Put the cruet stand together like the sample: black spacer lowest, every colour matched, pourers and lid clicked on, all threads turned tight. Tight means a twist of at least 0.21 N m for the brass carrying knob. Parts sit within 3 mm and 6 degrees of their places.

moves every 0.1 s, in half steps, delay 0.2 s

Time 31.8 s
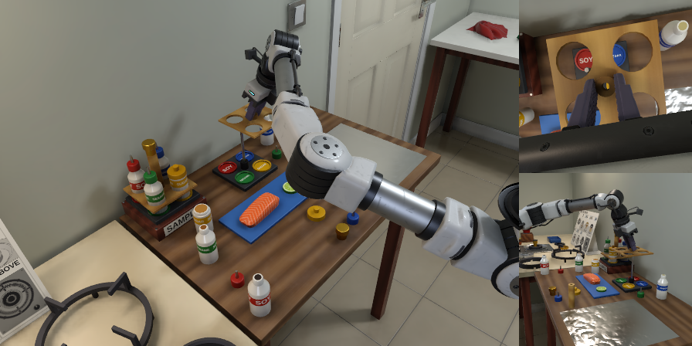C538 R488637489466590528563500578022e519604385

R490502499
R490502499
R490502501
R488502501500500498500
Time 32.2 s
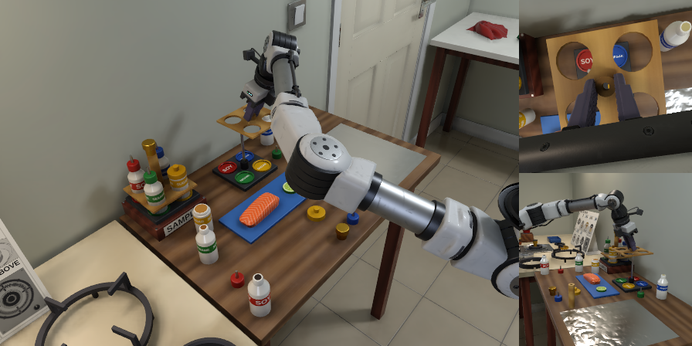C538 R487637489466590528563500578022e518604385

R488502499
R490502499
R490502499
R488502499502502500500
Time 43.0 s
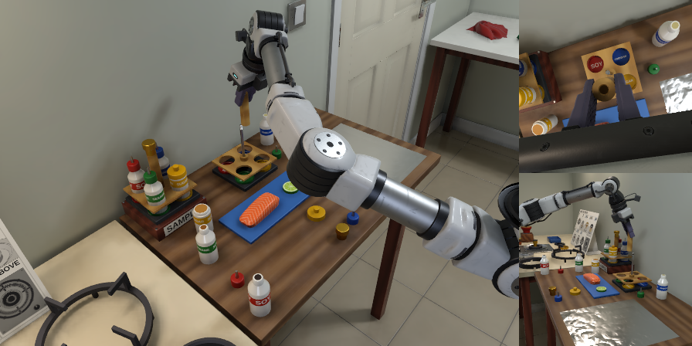C538 R483624485471590533574499567023e519600382

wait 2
R498500502
R496502506
R494504508500500498500
R492504508
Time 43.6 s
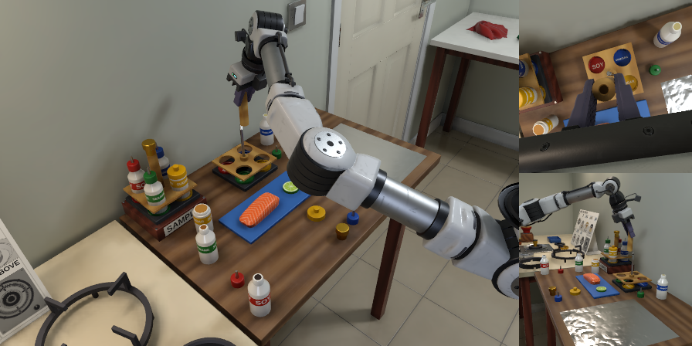C538 R482624485470590533574500567023e519600383

R492502506
R492502506502500500500
R494502506
R494504506
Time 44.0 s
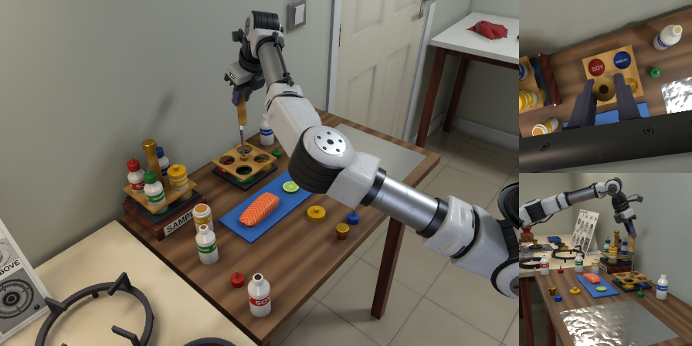C538 R481625487471590533574499567023e520600385

R494506506
R496508504
R498510502
R500510500
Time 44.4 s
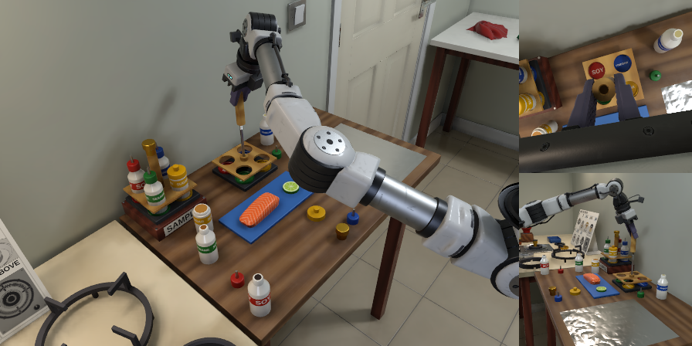C538 R479625488471590534574499567023e520601386

R500510500
R500508500
R500506500
hold
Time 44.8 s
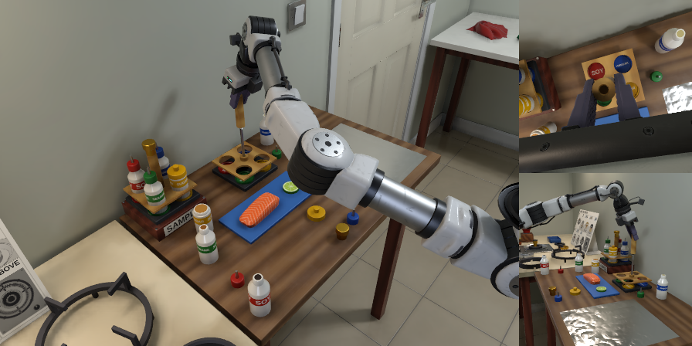C538 R479627489471590534574499567023e519602386

R500500500500500498500
hold
hold
R502512500
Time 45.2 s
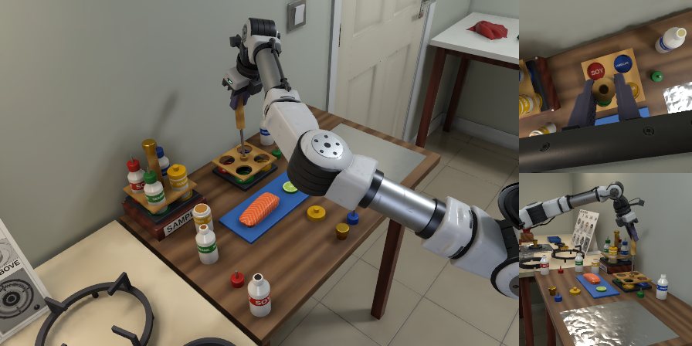C538 R479628489472590533574498567023e519603386

R500524500
R500542500e491514488
R500558500e489518485
R500564498
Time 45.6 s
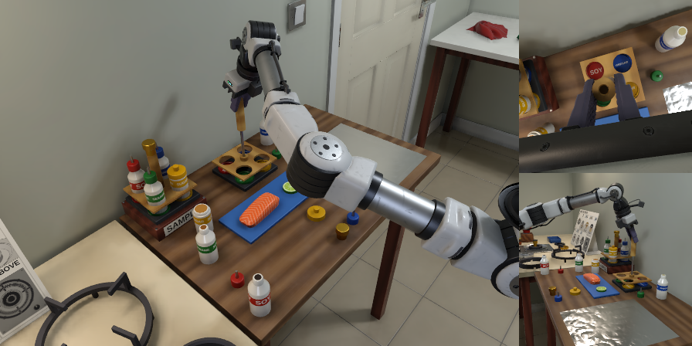C538 R479631489472590533574498567023e519604386

R500566500
R500562500
R500556500
R500538500
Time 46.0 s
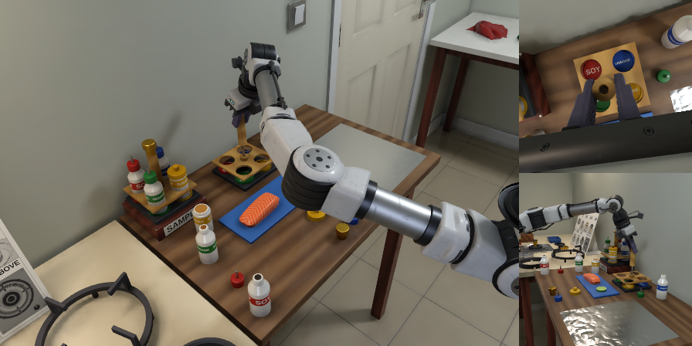C538 R479644489472590533574498567023e516609383

R502524500500500500511
R502510500
hold
R500502500
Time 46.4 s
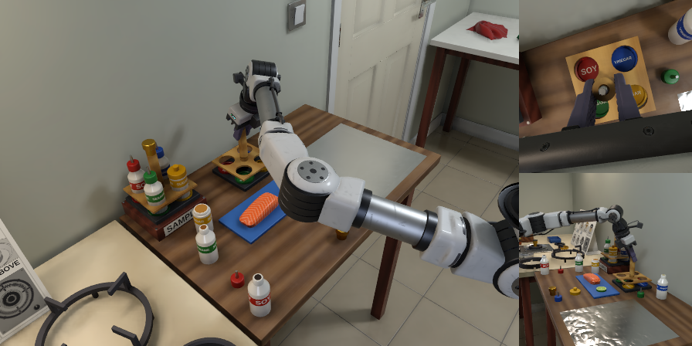C538 R479652489472590533574498567023e514614382

hold
hold
hold
R502490496
R506476492e502482492
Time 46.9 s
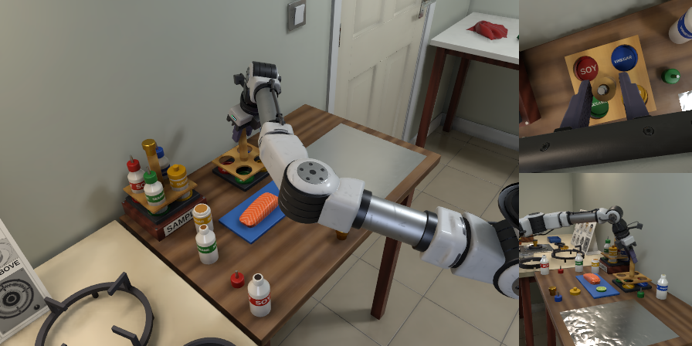C538 R479653489472590533574498567034e514614382

R511456485e503470486
R515442481e505464482
R511442483500498500500
R503452486500496500500
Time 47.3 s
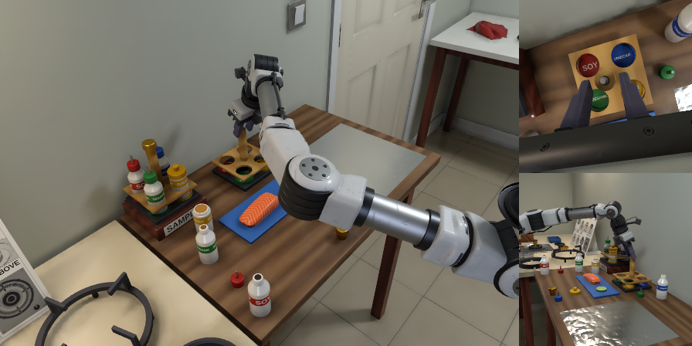C538 R481646486472590534574498567034e515611380

R492476470500492500500
R481498447500488500527
R471516424500484502500
R469526412500480502500e487502419
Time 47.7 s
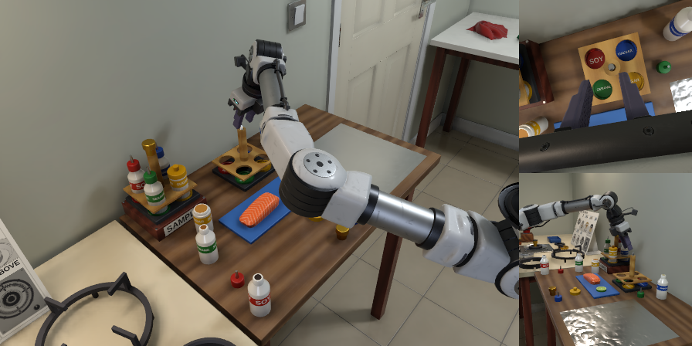C538 R481638481470590532571498570034e515606377

R469534408500480502500e491502416
R467536408500480502500e495504418
R467538408500480500500
R467538408500480500500
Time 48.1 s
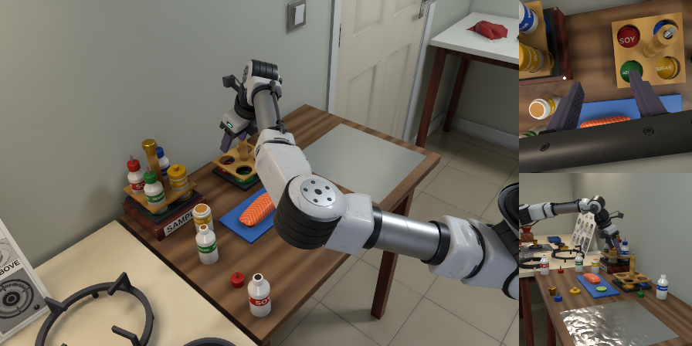C538 R475644462464589528560499580060e513607361

R466536406500480502500
R469536408500480502500e508510427
R471534416500482502500e510506435
R474528427500484502500e511508443
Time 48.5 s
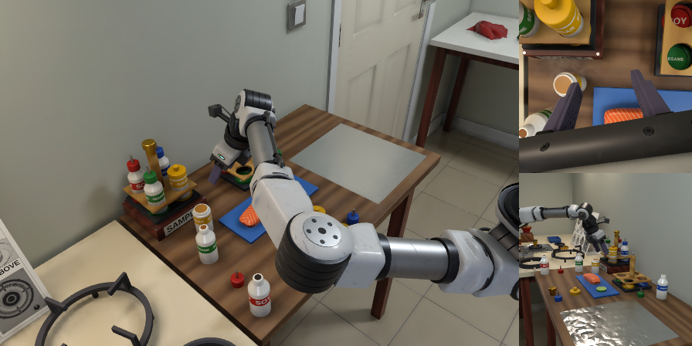C538 R468652442459588523548500588061e513610344

R481522445500488500500e508508461
R488514467500492500500
R495506486
hold
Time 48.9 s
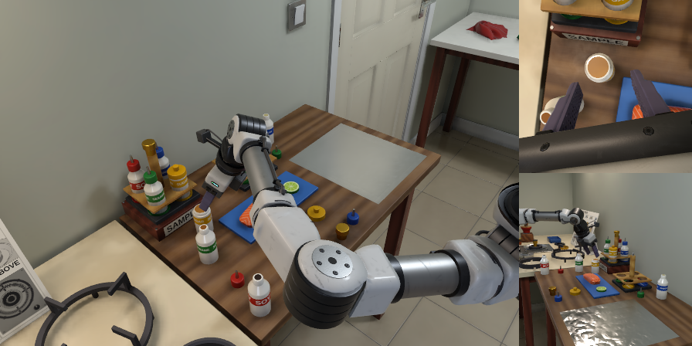C538 R463657429456588519539499592061e515612332

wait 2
R496506502
R492516502
R486528505
R480536507
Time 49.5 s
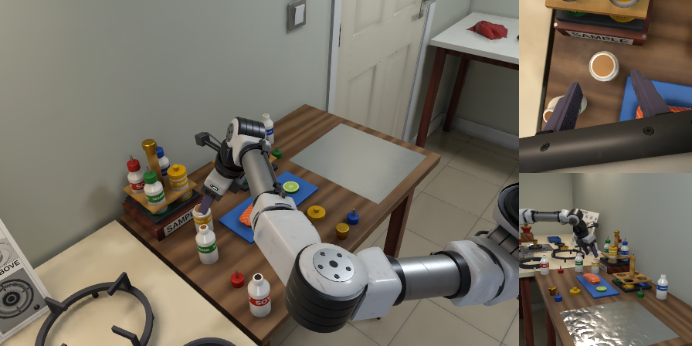C538 R462658427456588518537500593061e515612331

R478540507
R478538507498500500500
R484530507
R488520505
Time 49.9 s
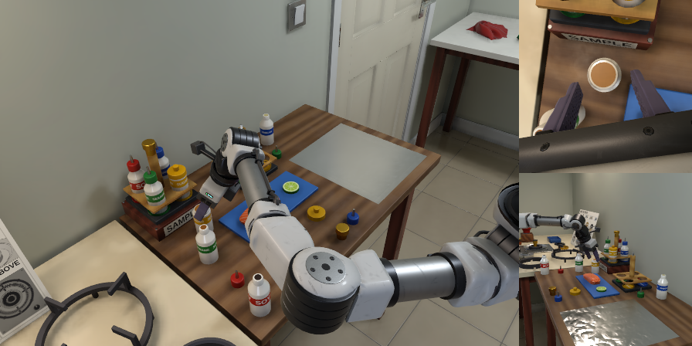C538 R458665429456588518537500593061e513616333

R494510502
hold
hold
R500500500500500500478
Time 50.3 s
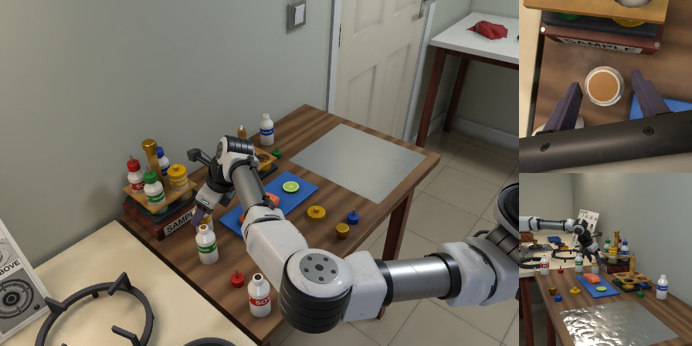C538 R456670430456588518537500593061e512619335

hold
hold
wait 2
R500500500500500500492
hold
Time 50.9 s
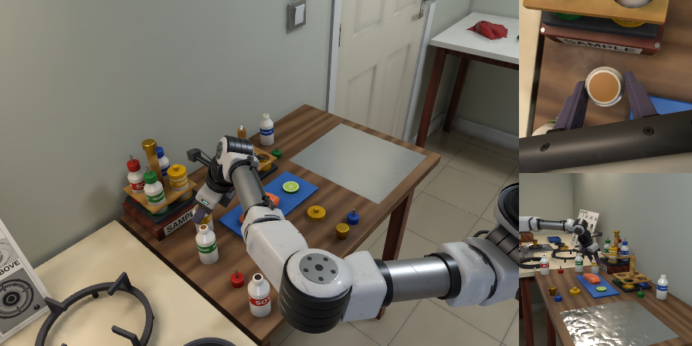C538 R455670430456588518537500593043e512619335

hold
R500486500e502486500
R500470500
R500450500
R502438504500502500500
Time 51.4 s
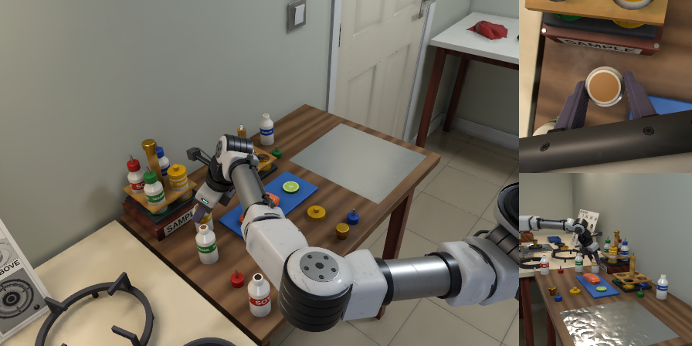C538 R455669430456588518537500593043e513618335

R513432523500506500500
R529436546500510500500e504466526
R540438566500514500500e500466542
R546438575500516500500e501470550
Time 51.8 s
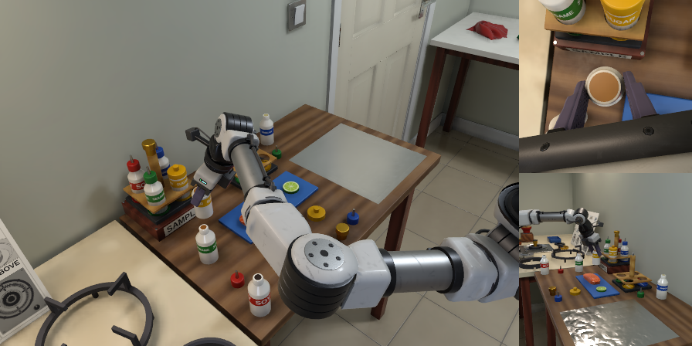C538 R457656433457588519540500591043e513613336

R551440581500516500500e501472556
R551440581502516502500e504470560
R553440583502516500500e506472562
R551440583500516500500e508476568
